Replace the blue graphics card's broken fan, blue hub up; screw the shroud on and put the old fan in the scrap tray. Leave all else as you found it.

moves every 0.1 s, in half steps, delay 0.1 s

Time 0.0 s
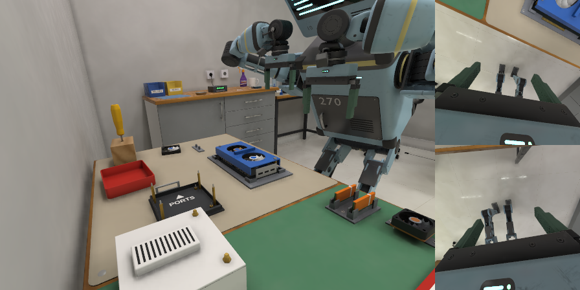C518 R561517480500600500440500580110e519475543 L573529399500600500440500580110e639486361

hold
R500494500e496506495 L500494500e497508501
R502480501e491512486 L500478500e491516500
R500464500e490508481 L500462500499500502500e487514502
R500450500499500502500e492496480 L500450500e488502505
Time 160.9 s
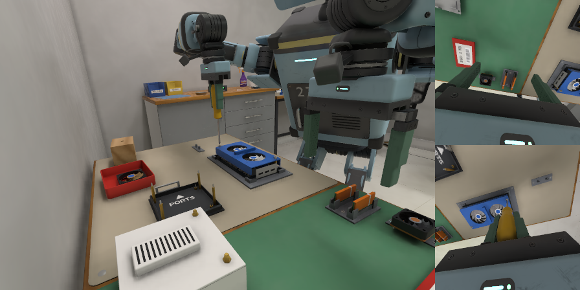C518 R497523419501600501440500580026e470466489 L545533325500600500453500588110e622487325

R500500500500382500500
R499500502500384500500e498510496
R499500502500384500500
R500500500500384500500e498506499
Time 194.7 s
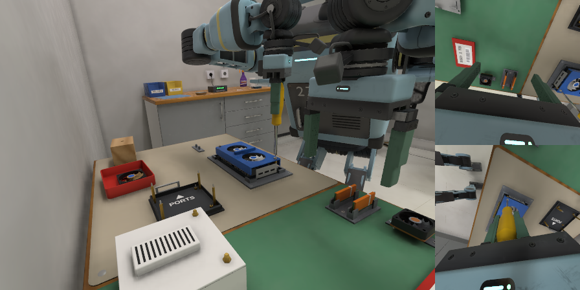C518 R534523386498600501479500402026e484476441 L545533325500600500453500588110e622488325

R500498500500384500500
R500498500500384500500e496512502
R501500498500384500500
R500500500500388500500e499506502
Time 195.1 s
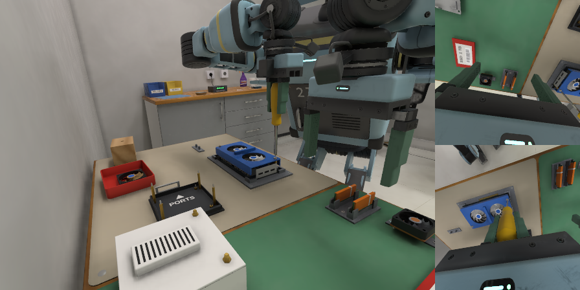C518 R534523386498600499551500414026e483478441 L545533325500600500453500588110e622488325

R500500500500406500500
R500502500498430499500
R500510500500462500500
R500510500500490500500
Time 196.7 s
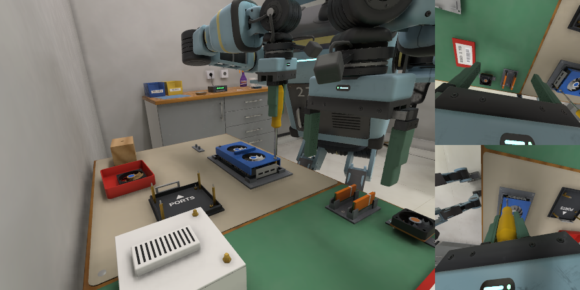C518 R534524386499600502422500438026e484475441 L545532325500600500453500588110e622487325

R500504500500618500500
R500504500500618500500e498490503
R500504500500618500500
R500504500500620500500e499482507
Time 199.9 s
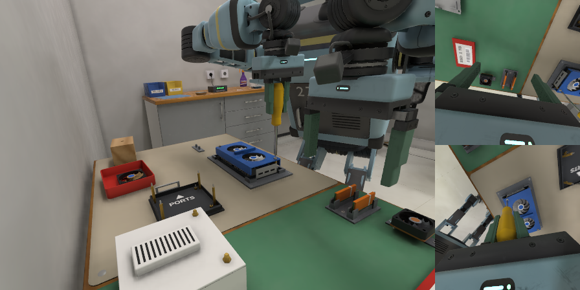C518 R534523386499600502413500451026e484475441 L545533325500600500453500588110e622487325

R500500500500384500500
R500500500500384500500
R500500500500384500500e496512502
R500500500500382500500
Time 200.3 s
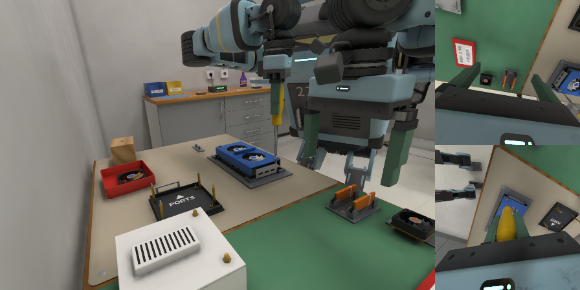C518 R534523386498600501481500402026e483477441 L545533325500600500453500588110e622488325

R500498500500384500500e500506500
R500498500500384500500
R500500500498384499500
R500504500500386500500e496514502
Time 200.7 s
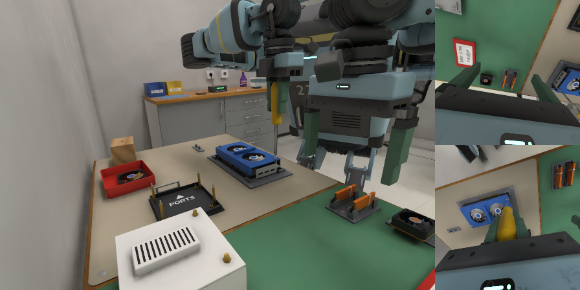C518 R534523386498600499562500421026e483480441 L545533325500600500453500588110e622487325

R500498500500406500500
R502500501500432500500
R501506498498464499500
R498514499500490500500
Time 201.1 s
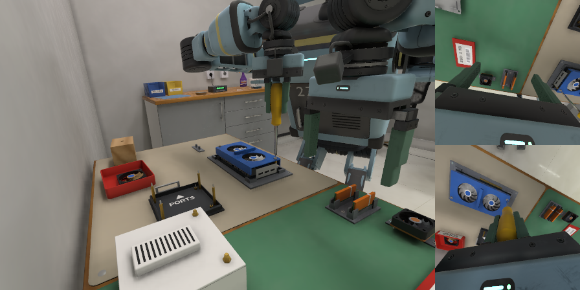C518 R534523386499600498592500462026e483482441 L545533325500600500453500588110e622487325

R500510500500522500500
R500504500500552500500e500496500
R500504500500582500500
R500504500500606500500e501490498
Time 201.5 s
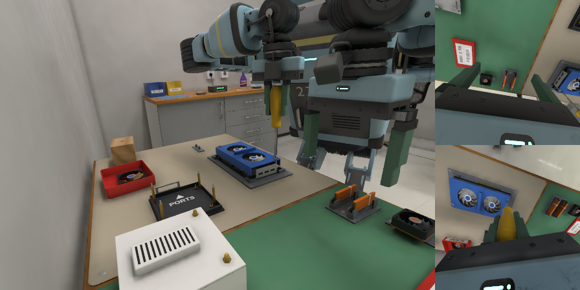C518 R534524386498600498575500434026e483481441 L545533325500600500453500588110e622488325

R500504500500618500500
R500504500500620500500
R500504500500622500500e502486501
R500504500500620500500
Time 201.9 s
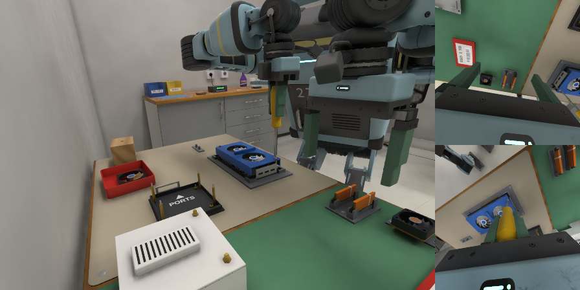C518 R534524386498600500498500400026e483479441 L545533325500600500453500588110e622488325

R500504500500620500500
R500504500500620500500
R500504500500618500500e502488501
R500504500500618500500
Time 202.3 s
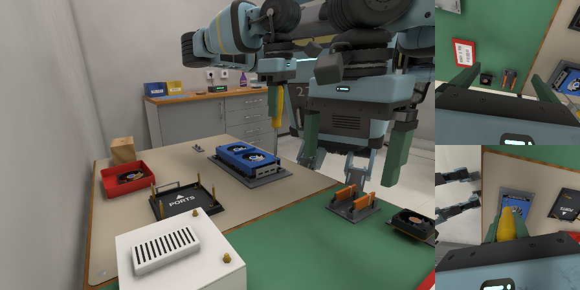C518 R534524386498600502422500437026e483477441 L545533325500600500453500588110e622487325

R500504500500618500500
R500504500500618500500e498488503
R500504500500618500500
R500504500500618500500
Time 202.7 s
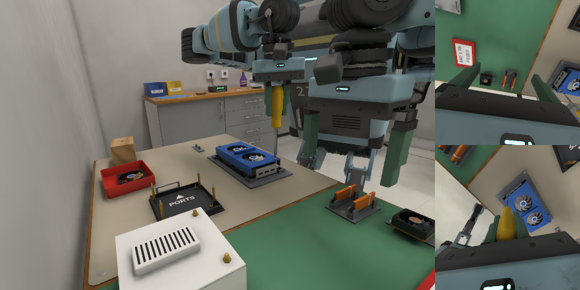C518 R534524386500600502402500519026e483474442 L545533325501600500453500588110e622488324

R500504500500618500500
R500504500500618500500e501482506
R500504500499618502500
R500504500499618502500
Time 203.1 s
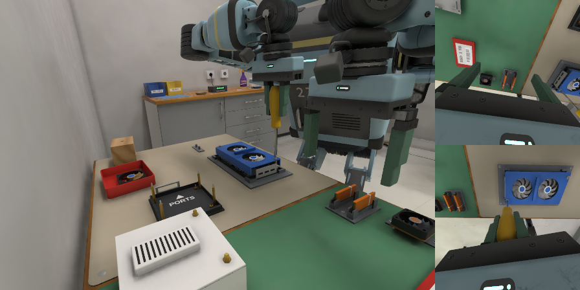C518 R534524386502600501451500587026e483471443 L545533325500600500453500588110e622488324

R498504499500618500500
R498504499500616500500
R498504499500596500500e504484501
R500504500499568502500
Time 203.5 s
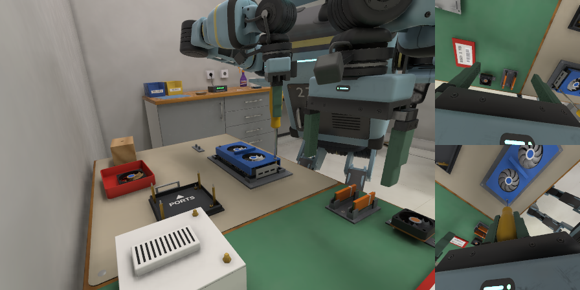C518 R534524386503600499529500596026e483468444 L545533325500600500453500588110e622488325

R500504500499538502500
hold
hold
hold
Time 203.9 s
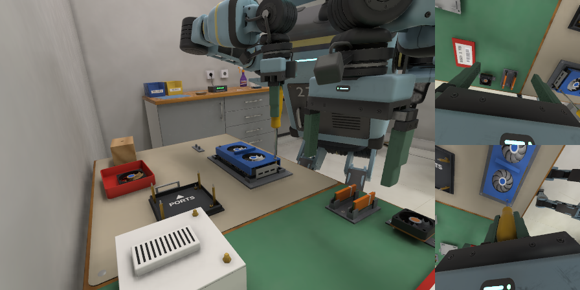C518 R534524386502600499545500589026e483467444 L545533325500600500453500588110e622488325

R498496499500492500500
R498490499500484500500e502488501
R500490500500468500500
R503494500500448500500
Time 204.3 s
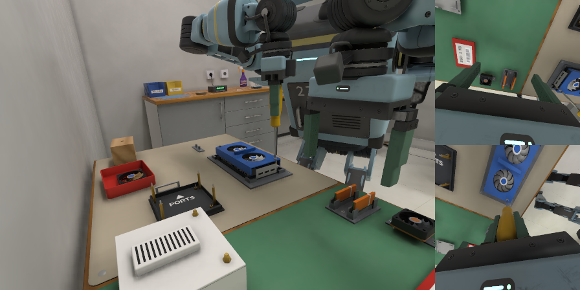C518 R534523386502600499534500594026e483466445 L545532325500600500453500588110e622486325

R502502501502424501500
R500498500500404500500
R500498500500396500500e499516494
R499500502500394500500
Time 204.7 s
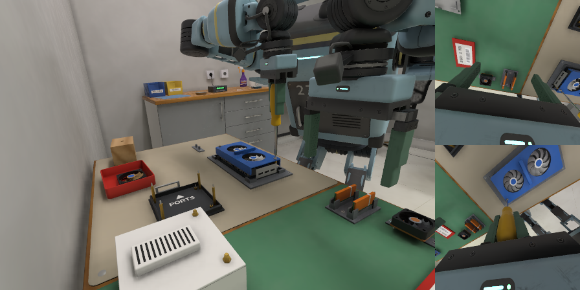C518 R534523386502600501470500595026e483470443 L545533325500600500453500588110e622487325

R500500500500394500500e503510492
R500500500500392500500
R500498500500392500500
R500498500500392500500e501510496
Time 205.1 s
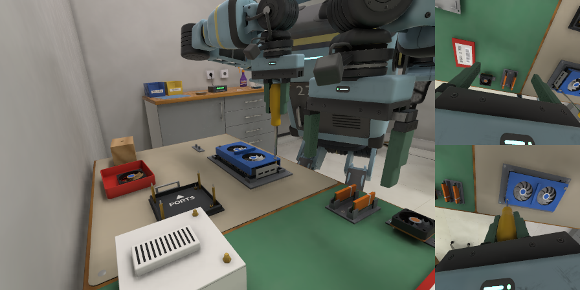C518 R534523386501600502411500545026e483473442 L545533325500600500453500588110e622487325

R500500500500394500500
R500500500500392500500
R500502500500392500500e500512497
R498500499500394500500
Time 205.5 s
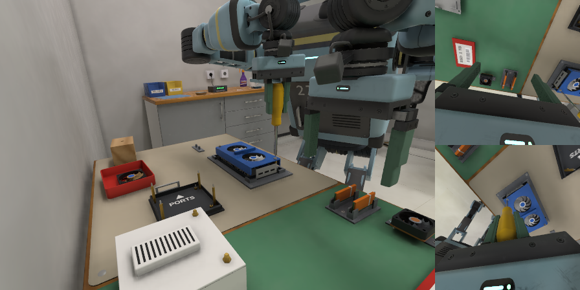C518 R534523386500600502405500469026e483475441 L545533325500600500453500588110e622487325

R498500499500394500500e501504498
R500500500500398500500
R500500500500414500500
R500502500500436500500
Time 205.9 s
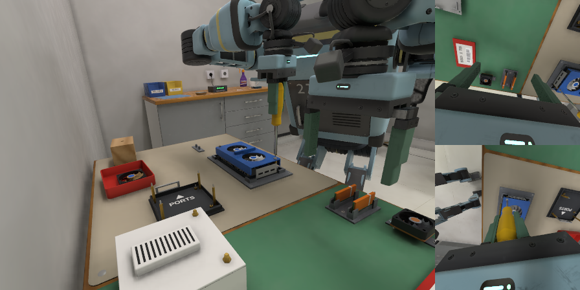C518 R534523386498600501449500414026e484477441 L545533325500600500453500588110e622486325

R500506500500466500500
R502514501500492500500
R500512500500520500500
R500506500500546500500
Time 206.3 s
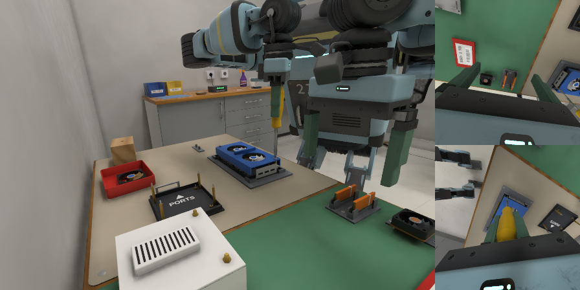C518 R534525386498600501461500408026e483478441 L545533325500600500453500588110e622486325

R500506500500576500500e499494502
R500506500500596500500
R500506500500606500500
R500506500500608500500e500488503
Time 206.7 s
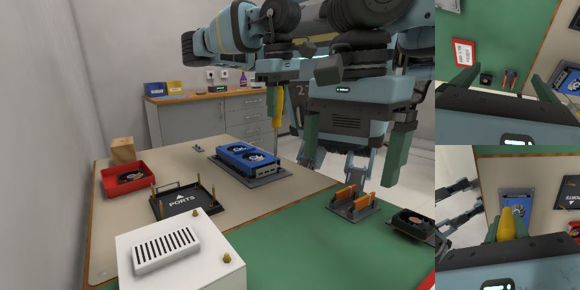C518 R534525386499600502412500452026e484477441 L545533325500600500453500588110e622487325

R500506500500608500500
R500506500500610500500
R500506500500608500500
R500506500500608500500e496490505
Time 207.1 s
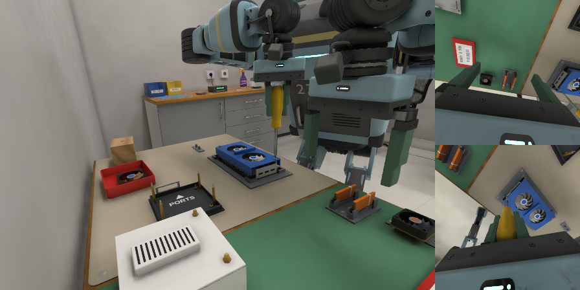C518 R534525386500600502404500528026e483475442 L545533325500600500453500588110e622486325

R500506500500610500500
R500506500500610500500
R500506500500608500500
R498506499500604500500
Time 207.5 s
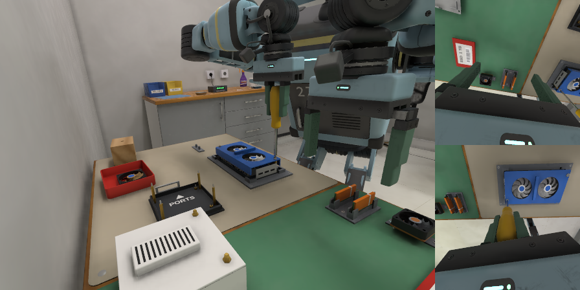C518 R534525386501600501452500588026e483472443 L545532325500600500453500588110e622487325

R500506500500588500500e497488508
R500506500500566500500
R500506500500538500500
hold
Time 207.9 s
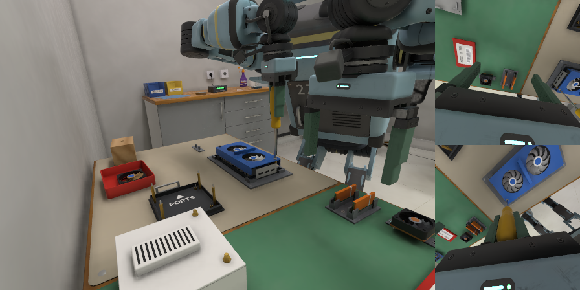C518 R534525386502600500496500600026e483470443 L545532325500600500453500588110e622486325

hold
hold
R500504500500492500500
R500502500500484500500
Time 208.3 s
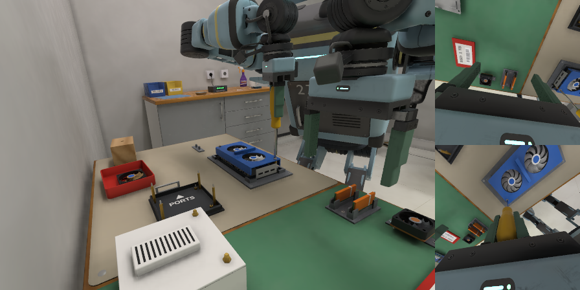C518 R534525386502600500497500600026e483470443 L545533325500600500453500588110e622487325

R500498500
R500494500
R500488500500498500500
R500486500
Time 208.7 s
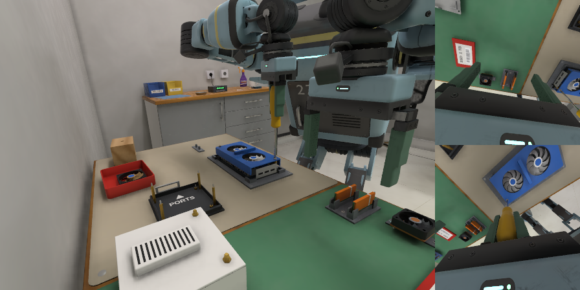C518 R534524386502600500491500600026e483470443 L545533325500600500453500588110e622486325

R500490500
hold
hold
hold
R500482500
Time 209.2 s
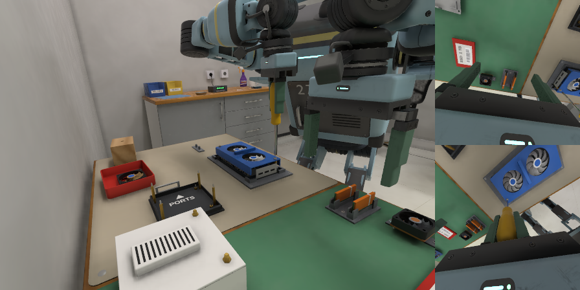C518 R534522386502600500491500600026e483469443 L545533325500600500453500588110e622486325

R497462500
R484442508500496500500
R463436514501492498500e488472531
R429454525500486500500e472484554
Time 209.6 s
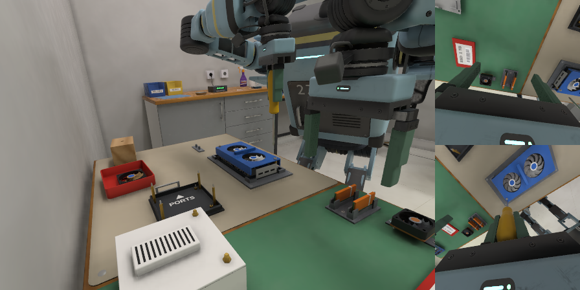C518 R532513387502600500489500599026e483466445 L545533325500600500453500588110e622486325

R402482537500482500500e460502573
R390498542500480500500
R387498543500478500500
R389500540500478500500
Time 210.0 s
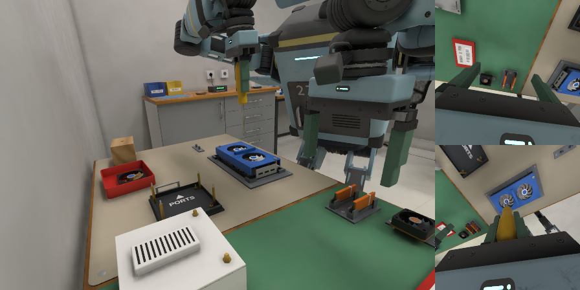C518 R508509396502600500474500596026e474467463 L545533325500600500453500588110e622487325

R389500540500478500500
R388500541500478500500e482512565
R388498541500478500500e486510563
R388498541499478502500e489512555
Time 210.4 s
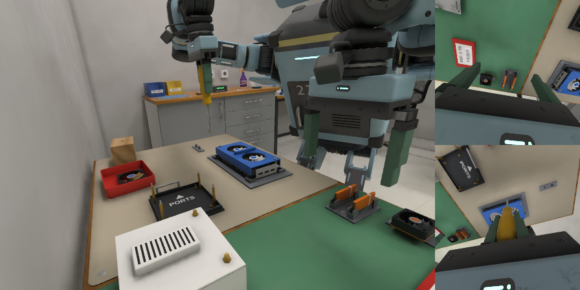C518 R484509405503600501459501591026e469471478 L545532325500600500453500588110e622486325

R391502541500478503500e493510548
R389500540500478503500
R389498540500478500500
R388500541500476500500
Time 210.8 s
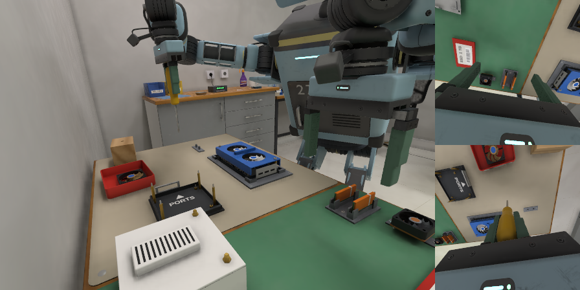C518 R460509414502600501444500583026e468473486 L545533325500600500453500588110e622487325

R389500540499478502500
R389500540499478502500e499500507
R389498540499478502500e500496497
R389498540500478503500e501490486
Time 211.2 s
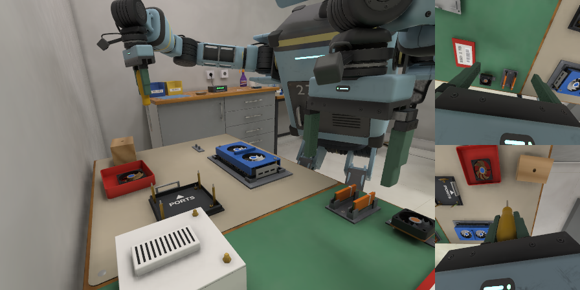C518 R436510423502600501432501573026e468474489 L545533325500600500453500588110e622487325

R393500538500478503500
R405506532499480502500
R424512524499484502500
R454524512
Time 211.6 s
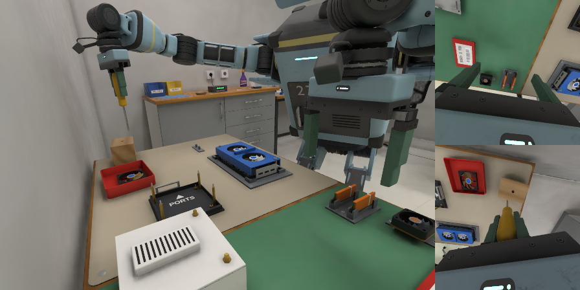C518 R416511431502600501422501563026e468473483 L545533325500600500453500588110e622487325

R483530502500496503500
R498522496
hold
hold
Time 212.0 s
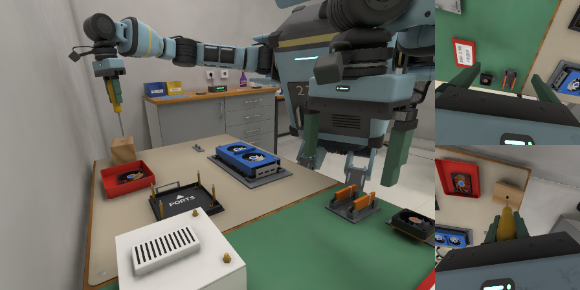C518 R414515431501600502421500561026e468475482 L545533325500600500453500588110e622487325

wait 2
R495506496
R489512494
R491518495499500502500
R496522499
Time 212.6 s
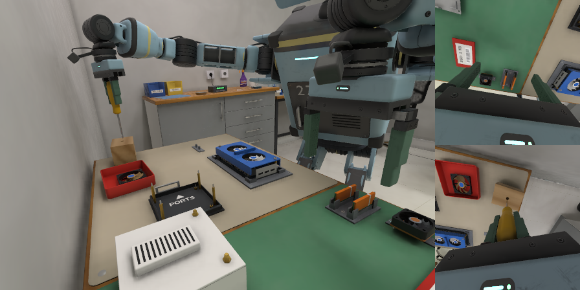C518 R413517431501600501421500561026e468476481 L545533325500600500453500588110e622487325

R499536502
R500550500
R498558499
R498556499e498518506
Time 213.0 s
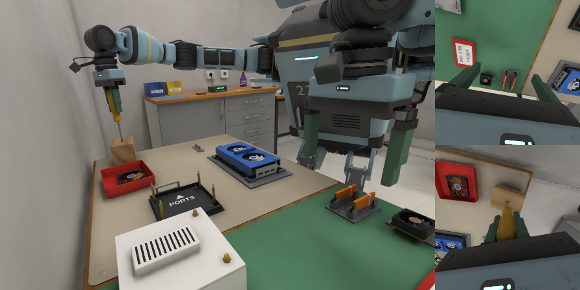C518 R413526431500600501421500561026e467481483 L545533325500600500453500588110e622487325

R500546500
R500530500
R500516500
hold
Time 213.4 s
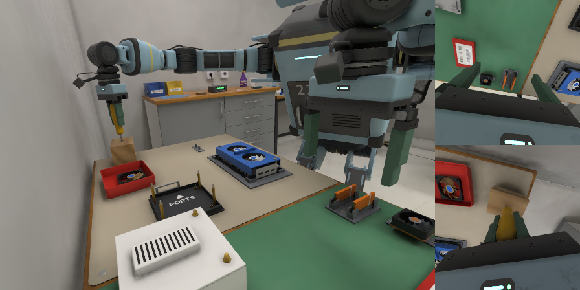C518 R413534431500600501421500561026e467483483 L545533325500600500453500588110e622487325

hold
R500502500500500500523
hold
hold
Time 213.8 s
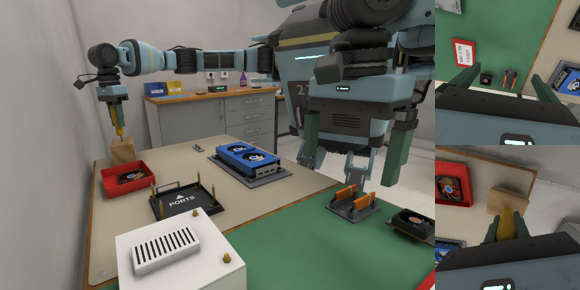C518 R413535431500600501421499561035e467483483 L545533325500600500453500588110e622487325

hold
hold
hold
R500484500
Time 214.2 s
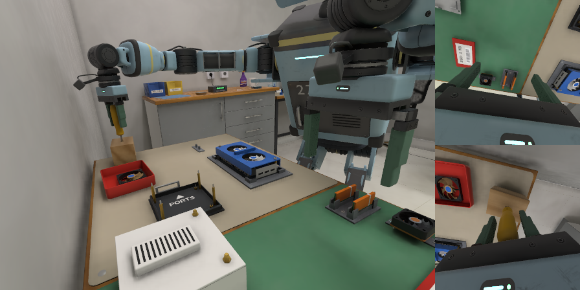C518 R413535431500600501421500561049e467483483 L545533325500600500453500588110e622487325

R500464500
R500440500
R502424501
R503410502
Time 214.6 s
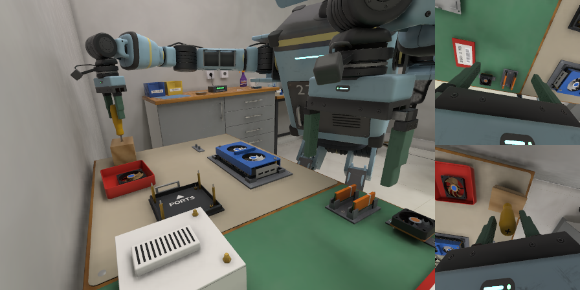C518 R413523431500600501421500561049e468479482 L545533325500600500453500588110e622487325

R507410508500500500540
R523434526500500500540e501470534
R539466544500500500540e499488576
R538490548498500499539
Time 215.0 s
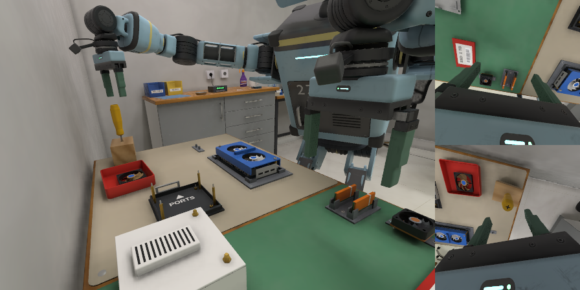C518 R417509435500600501421499561085e468473489 L545533325500600500453500588110e622487325

R528500532498500499500
R514500514
hold
hold
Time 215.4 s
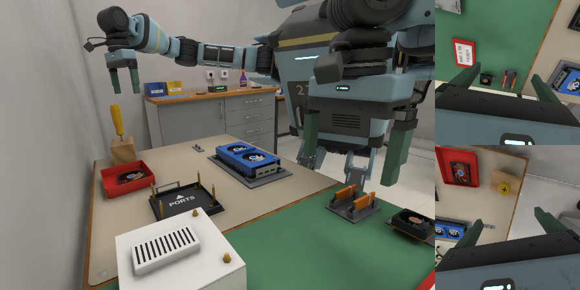C518 R421509440500600500421500561110e468474496 L545533325500600500453500588110e622487325

hold
hold
hold
R500500500
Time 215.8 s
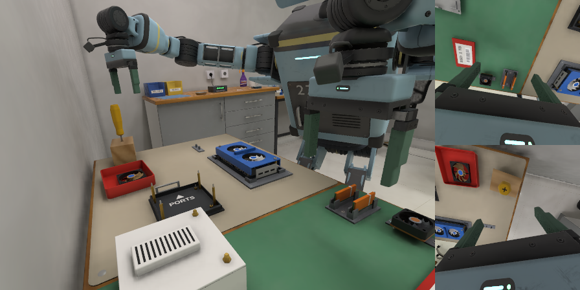C518 R421509440500600500421500561110e468474496 L545533325500600500453500588110e622487325

hold
hold
hold
hold
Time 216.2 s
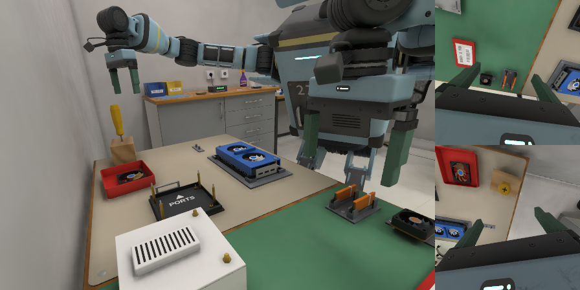C518 R421509440500600500421500561110e468474496 L545533325500600500453500588110e622487325

done
